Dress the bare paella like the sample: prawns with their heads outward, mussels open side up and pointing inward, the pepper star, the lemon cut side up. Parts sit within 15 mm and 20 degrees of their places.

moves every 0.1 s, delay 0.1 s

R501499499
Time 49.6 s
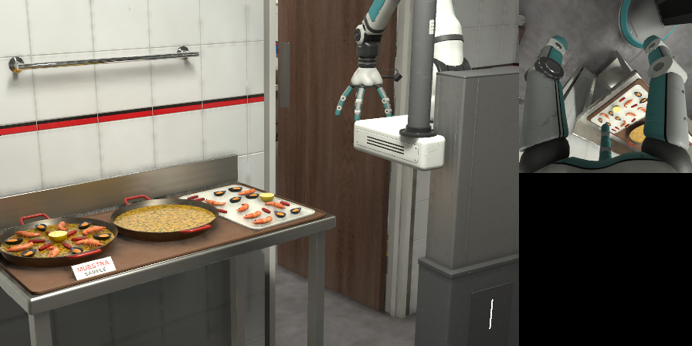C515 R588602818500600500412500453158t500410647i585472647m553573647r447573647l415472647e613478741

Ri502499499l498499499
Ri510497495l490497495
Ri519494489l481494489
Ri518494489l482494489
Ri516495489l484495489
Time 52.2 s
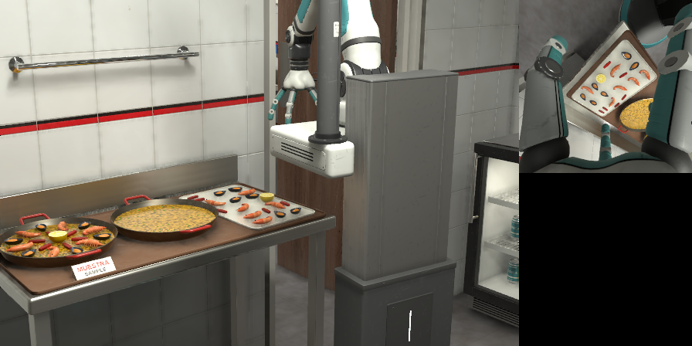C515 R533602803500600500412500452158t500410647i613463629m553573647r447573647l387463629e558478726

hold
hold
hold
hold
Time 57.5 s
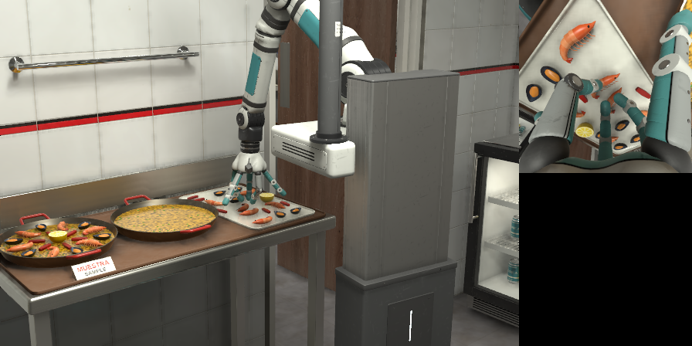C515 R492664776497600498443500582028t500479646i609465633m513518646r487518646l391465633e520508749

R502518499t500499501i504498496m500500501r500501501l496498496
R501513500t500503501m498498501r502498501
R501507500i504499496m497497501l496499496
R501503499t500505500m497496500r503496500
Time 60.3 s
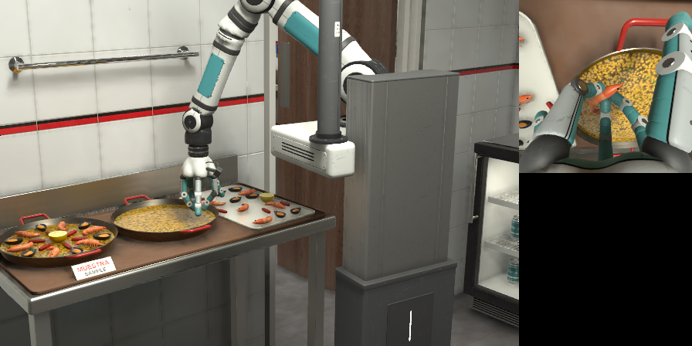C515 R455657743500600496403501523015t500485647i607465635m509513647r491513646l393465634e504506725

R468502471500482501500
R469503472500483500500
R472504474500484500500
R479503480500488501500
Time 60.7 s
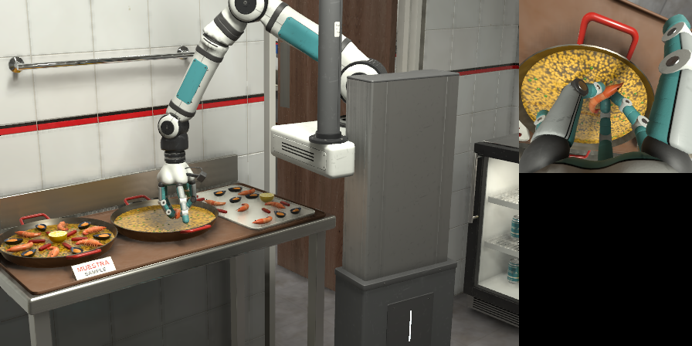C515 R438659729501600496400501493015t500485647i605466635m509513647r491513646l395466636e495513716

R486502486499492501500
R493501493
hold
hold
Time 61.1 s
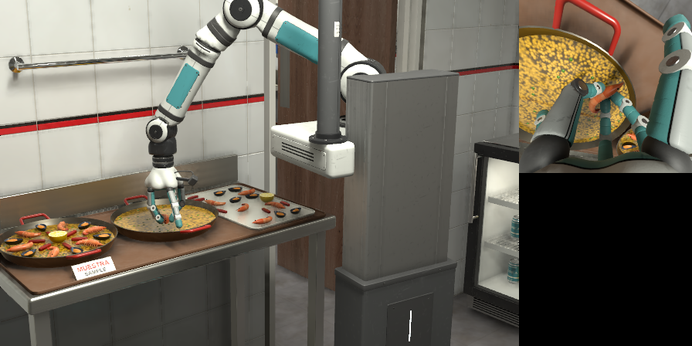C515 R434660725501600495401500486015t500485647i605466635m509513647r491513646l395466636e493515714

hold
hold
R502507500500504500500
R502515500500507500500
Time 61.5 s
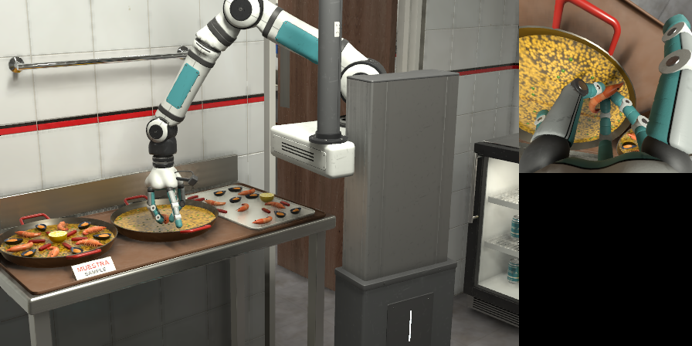C515 R434660725501600495401500486015t500485647i605466635m509513647r491513646l395466636e493515714

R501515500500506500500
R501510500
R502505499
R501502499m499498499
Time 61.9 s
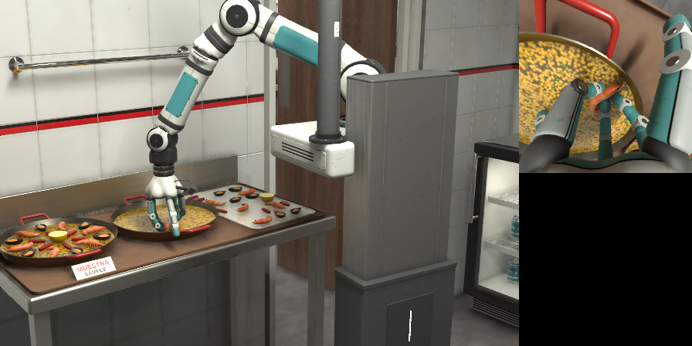C515 R434667725501600495400500493015t500485647i605466635m509513647r491513646l395466636e491520715

Rt500501500m500499500r500499500
Rt500499500m501500500r500501500
Rm501501500r499501500
Rt500499500
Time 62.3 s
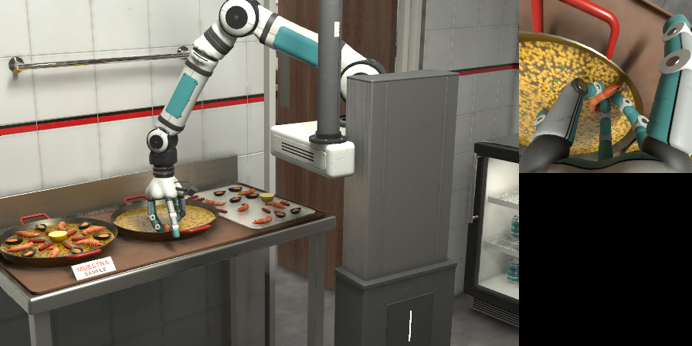C515 R434667725501600495400500493017t500484647i605466635m510513648r491513647l395466636e491520715

Rt500499500m501501500r499501500
Rt500497500m502503500r498503500
Rt500494499i503499498m503505499r497505500l498499498
Rt500495499i505498496m503504499r497503500l495498496
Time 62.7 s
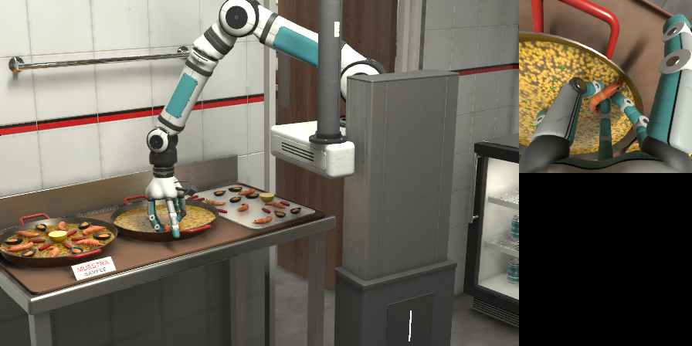C515 R434667725500600495400500493021t500482647i605466635m511515647r489515646l395466636e491520715

Ri506498496l494498495
R502498500i505499496m501501500l495499496
R502494500
R503489501l498500498
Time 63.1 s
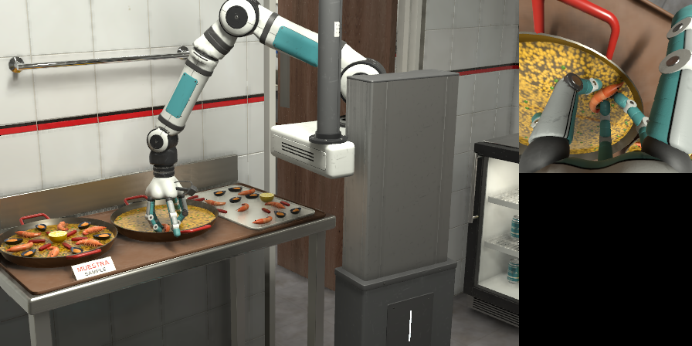C515 R434667725501600495400500493029t500478646i611464631m513518646r487517646l389464631e491520715

R509483503501502500500
R517479506501506500500t500499500i501499499m501501500r499502500
R527482511500512500500l497499497
R536488516500516500500t500499500
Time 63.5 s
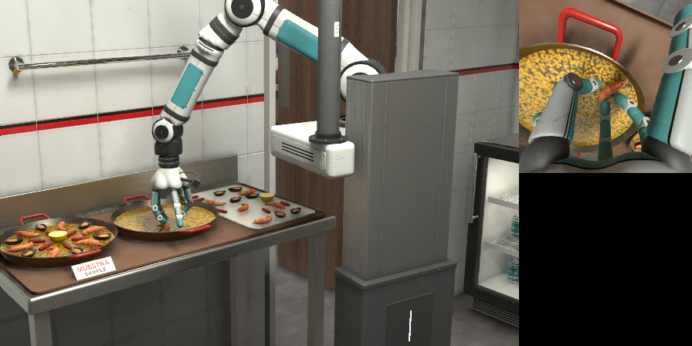C515 R439659727500600496400500500030t500477646i612463629m513519646r486518646l390465632e495514715

R540493518501518500500
R541496517501518500500l498499498
R542498517501518500500
R542499517501518499500
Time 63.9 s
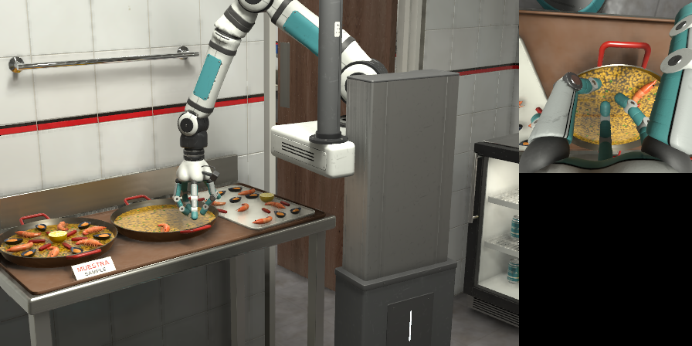C515 R456657735499600497404500527032t500476646i613463629m514519647r486519646l388464630e502506719

R541499518501518499500
R541499518501519500500
R542499517501519500500
R541500517501518499500
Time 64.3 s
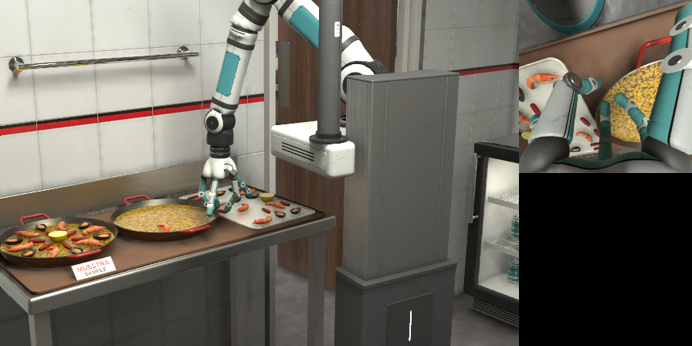C515 R474657743498600498415500553032t500476646i613463629m514519647r486519646l387463629e509501725

R541502517501518499500
R540503517501518499500
R538505516500517499500
R535506515500515499500
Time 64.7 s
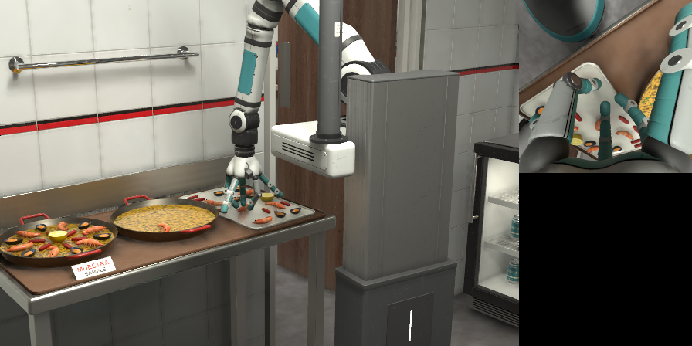C515 R492658751499600499433500575032t500476646i613463629m514519647r486519646l387463629e516498732

R528506512501512499500
R520504508501508500500
R511502503500504500500
hold
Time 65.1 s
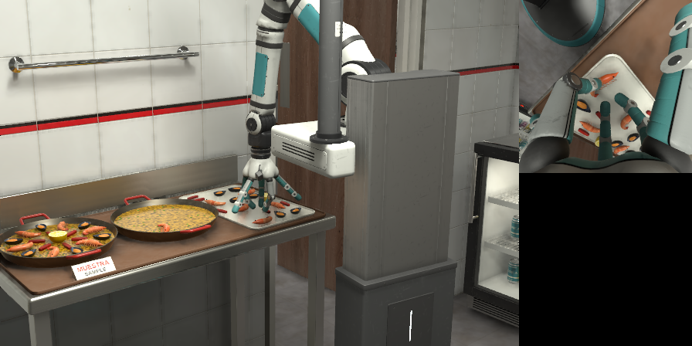C515 R502661755500600500446500584032t500476646i613463629m514519647r486519646l387463629e520499739

hold
hold
hold
R501509500
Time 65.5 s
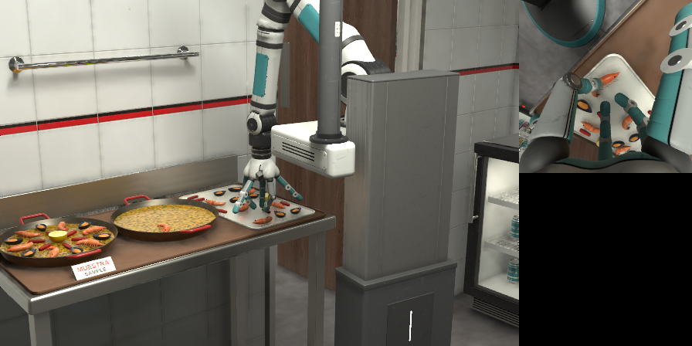C515 R502661755500600500446500584032t500476646i613463629m514519647r486519646l387463629e521499739

R500519500
R500522499
R501519499t500501500m499499500r501499500
R502513499t500504500m497496500r503496500
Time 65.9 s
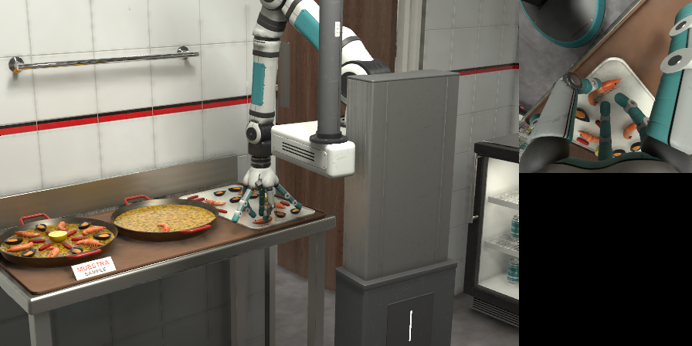C515 R502669755500600500446500584032t500476646i613463629m514519647r486519646l387463629e517505742

R502507500
R501503500t500504500m497496500r503496500
Rt500504500m497496500r503496500
Rt500504500m497496500r503497500
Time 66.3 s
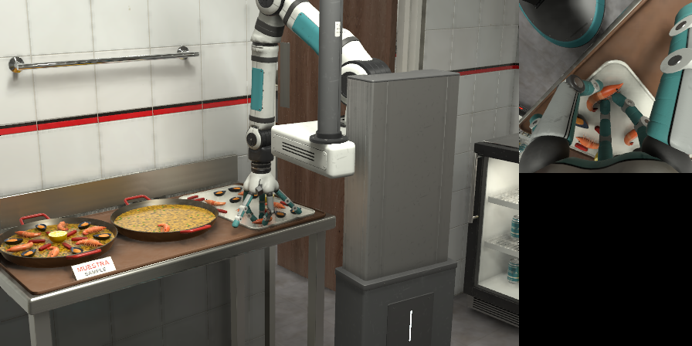C515 R502672756500600500446500584022t500481646i613463629m511515646r489515646l387463629e515509744

R502500499t500504500m497496500r503496500
Rt500501500m498498500r503496500
Rt500499500m500501500r503496500
R502500499t500503499i499501501m499498499r501499499l501500501
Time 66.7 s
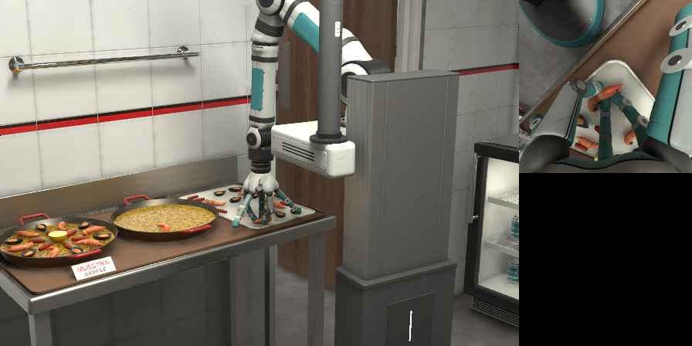C515 R502672756500600500446500584015t500483647i613463629m509512647r491511647l387463629e515509744

R502499499i497501503l502501502
R502497499t500504498i495502504m498498499l503501503
R501494500i495502504m499498499r500498499l503501503
R500489500
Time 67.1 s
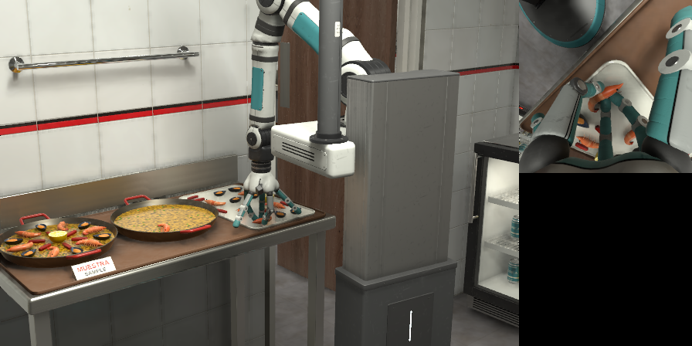C515 R502671755500600500446500584015t500484647i609464632m508512647r492512647l389464631e515508744

R499484499t500502499i498501502
R494478497
R485473496500499500500
R471477493
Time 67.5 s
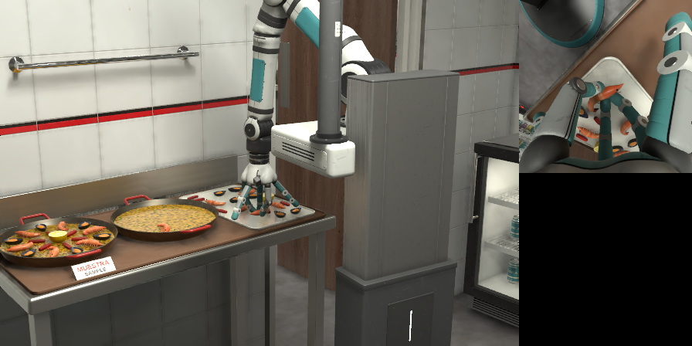C515 R499663755500600500446500584015t500484646i607466635m508512647r491512647l390465632e518503740

R459484491500499500500
R453491490500498500500
R452496489499498501500
R452498489
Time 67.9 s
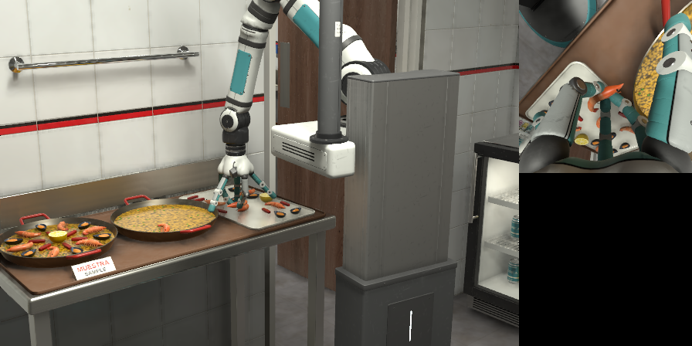C515 R478657750500600500444500583015t500484646i606466635m508512647r491512647l390465632e512501730

R452498489500498501500
R452498489500498501500
R452499489499498501500
R452499489
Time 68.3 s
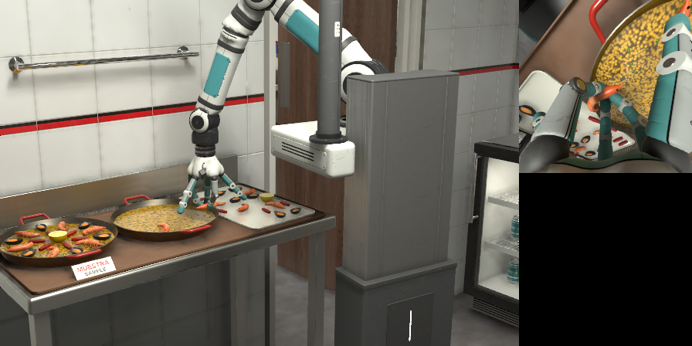C515 R459657746499600499442500582015t500484646i606466635m508512647r491512647l390465632e506505726

R452499489500499501500
R452499489500498502500i499500500m500497499r500498499l501500501
R452500489
R452501489499499501500
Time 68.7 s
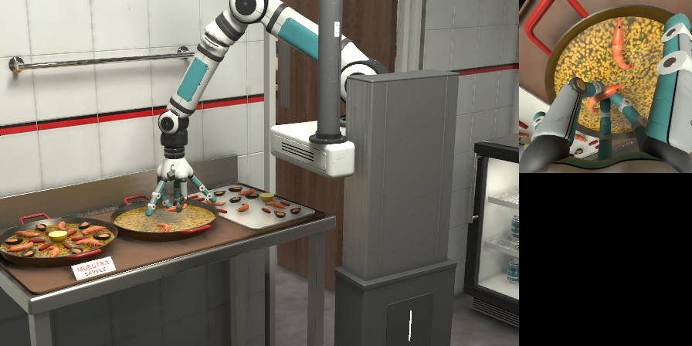C515 R437657742499600499440500580014t500484646i605466635m508512647r491512647l391465633e498513722

R452501490499498501500
R455502490
R460503491500499501500
R470503493500499501500
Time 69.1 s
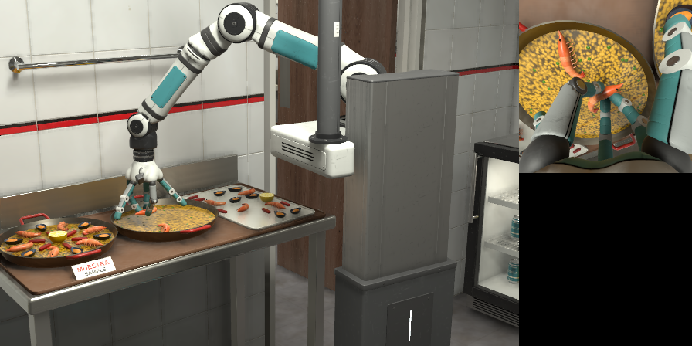C515 R415659737498600498439501579014t500484647i605466635m509512647r492511646l391465633e490524719

R480502495500499501500
R491500497
R498499499
R501498500500500501500
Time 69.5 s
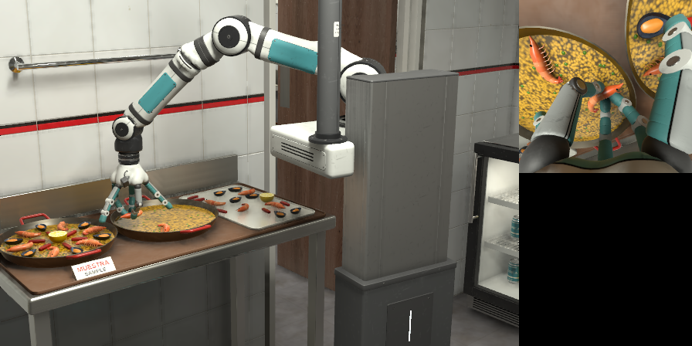C515 R407660735498600498438500578014t500484647i605466635m509512647r492511646l391465633e486533717

hold
hold
R501507500500502501500
R501515501500504500500
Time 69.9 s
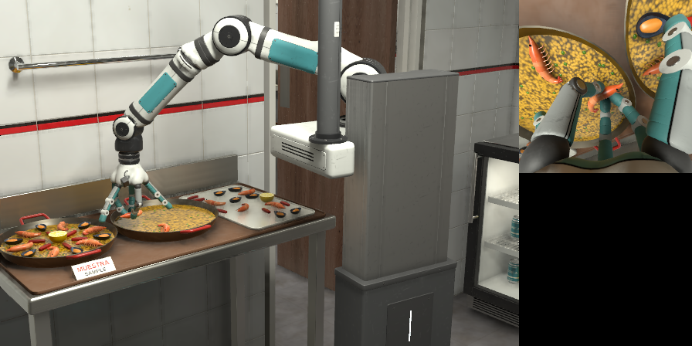C515 R407660736497600498438500579014t500484647i605466635m509512647r492511646l391465633e486532717

R501515501500503500500
R501511500
R502506499
R502502499m500498499
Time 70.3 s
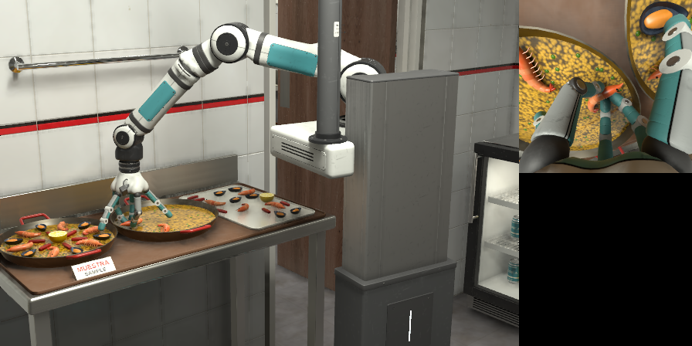C515 R407667736497600498441500581014t500484647i605466635m509512647r492511646l391465633e485537718

Rt500501500m500499500r500499500
Rt500499500m500501500r500501500
Rm501501500r499501500
Rt500499500m501501500
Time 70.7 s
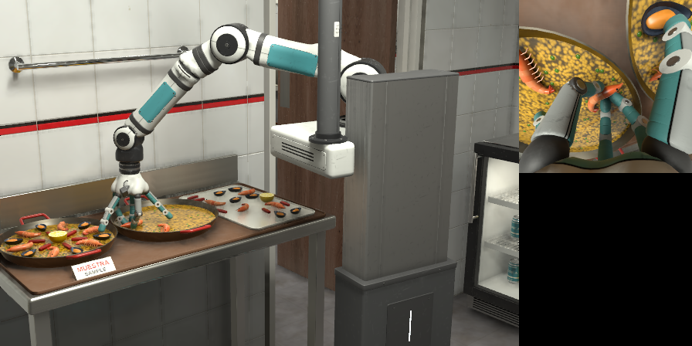C515 R407667736497600498441500581016t500483647i605466635m509512647r492512647l391465633e485538718

Rt500499500m501501500r499501500
Rt500497500m502503500r498503500
Rt500495500i503499498m504505500r496505500l499500499
Rt500497500i505498496m503504500l497499498
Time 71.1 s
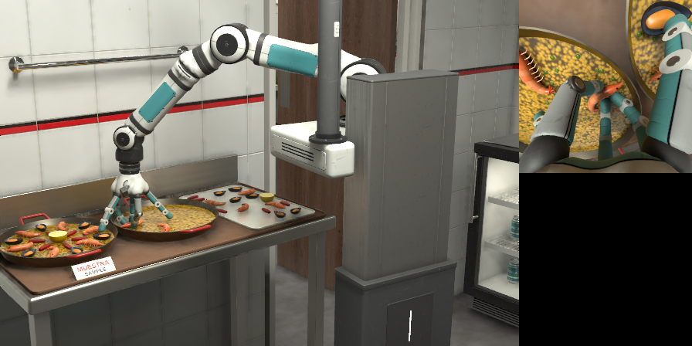C515 R407667736497600498441500581020t500480647i605466635m510514647r490514646l391465633e485538718

Ri505498496l497499497
Ri505499496l496499497
R502494500
R503489502i502499498
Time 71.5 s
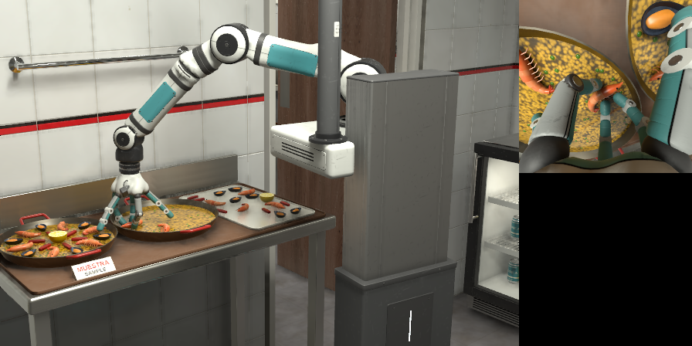C515 R407667736497600498441500581028t500478647i611464631m513517647r487517646l388464630e485538718

R508482507
R515479514500499500500t500499500m501501500r499501500l499499498
R524482526500498500500t500495500m503504500r497504500l498499498
R533489537499497499500t500494500i501500500m504505500r496505500
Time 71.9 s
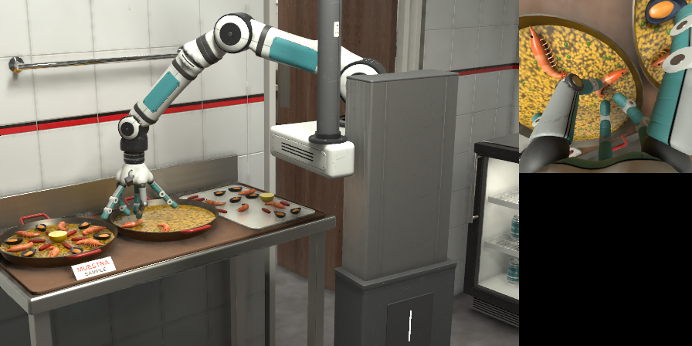C515 R413659743497600498440500580030t500477647i612463629m513518647r486518646l390464631e489528721

R537494541499497499500l497499497
R537497541500497500500m502503500l499500499
R537498540500496500500
R537498540500496499500r500501500l498500498
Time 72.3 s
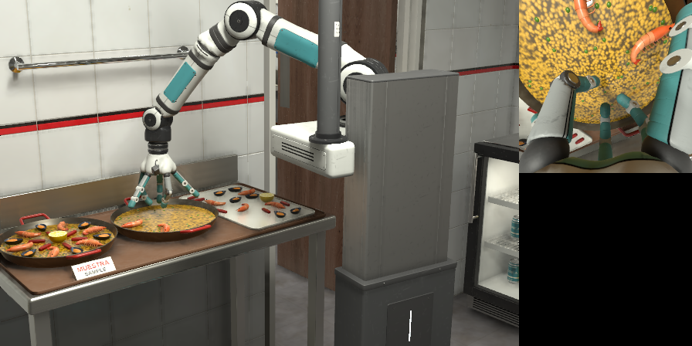C515 R427657759497600497436501577040t500472647i613463629m516523647r483522646l389464631e494523729

R537498541500497499500
R536499541499497499500l497499497
R537499541499497499500
R537499541500497500500
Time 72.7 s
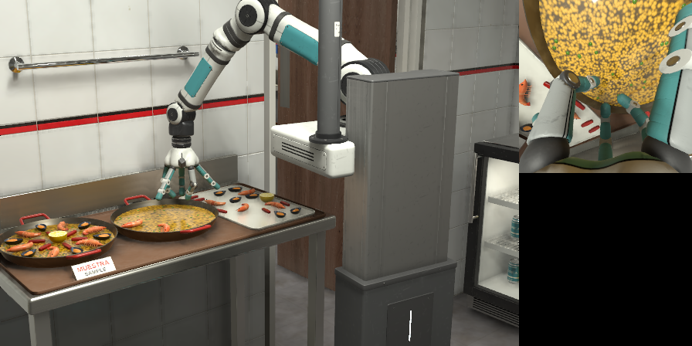C515 R445657779499600495432503573041t500472647i613463629m517523647r483523646l389464631e503520742

R537499541500497500500
R537499541500497499500
R537499541500497499500
R537499540500496499500
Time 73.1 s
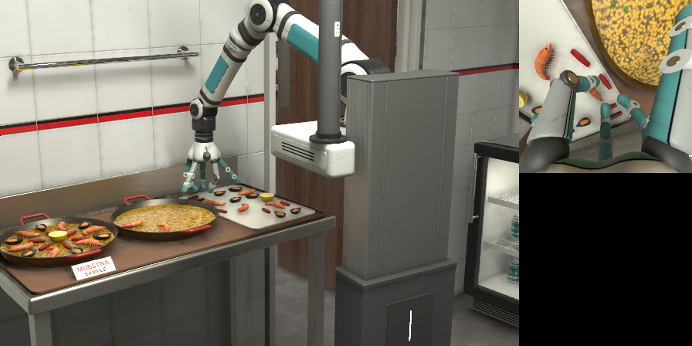C515 R459657795499600495429503570041t500472647i613463629m517523647r483523647l388464630e509520749

R536500540500496499500
R536501541500497500500
R537502541500497500500
R537503540500497499500
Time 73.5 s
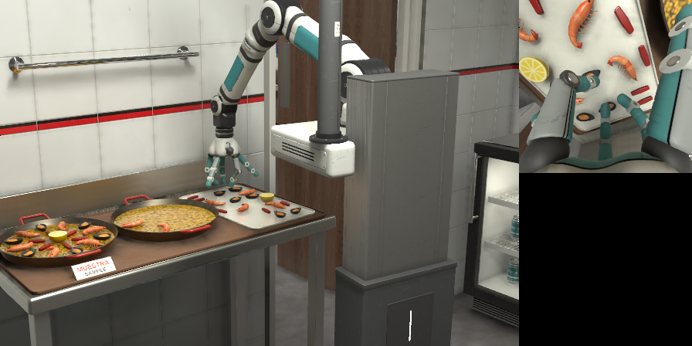C515 R475658814500600494425504566041t500472647i613463629m517523647r483523647l388464630e518523759

R534504537500497499500
R530504534
R524504526500498500500
R517504518
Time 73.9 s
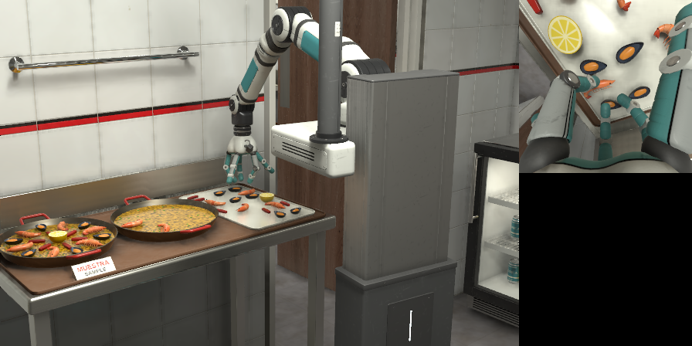C515 R489660830501600493422505563041t500472647i613463629m517523647r483523647l388464630e526528767

R509502509
R504500502
R501499499
hold
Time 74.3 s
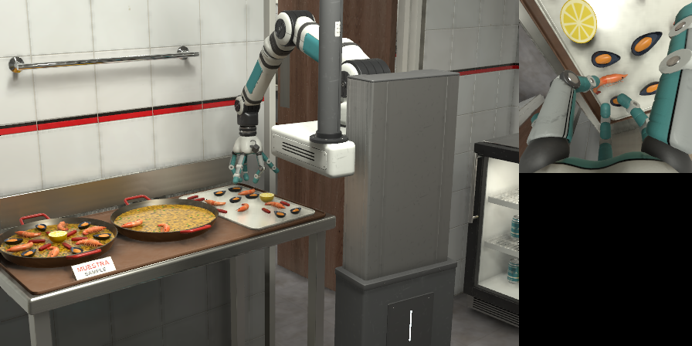C515 R492661833501600493422505562041t500472647i613463629m517523647r483523647l388464630e528531770

hold
hold
R501509499
R501519498
R501522498
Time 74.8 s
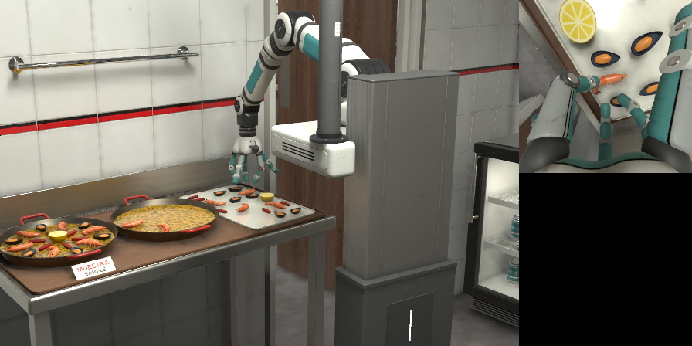C515 R492663833501600493422505562041t500472647i613463629m517523647r483523647l388464630e528532770

R501518500t500502500m499499500r501499500l499499499
R501512500t500506500m497496500r503496500
R501508499
Rt500506500m497496500r503496500
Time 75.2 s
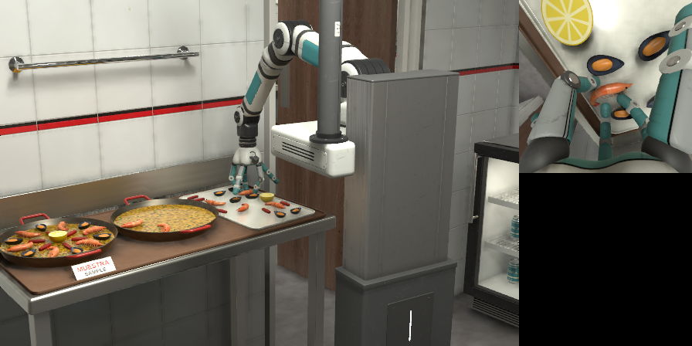C515 R492671833501600493422505562038t500474647i613463629m516522647r484522647l388463630e527539772

R502502498500500499500t500506500m497496500r502497501
Rt500506500m497496500r502497501
Rt500506500m497496500r502497501
Rt500506499m497496500r503497500
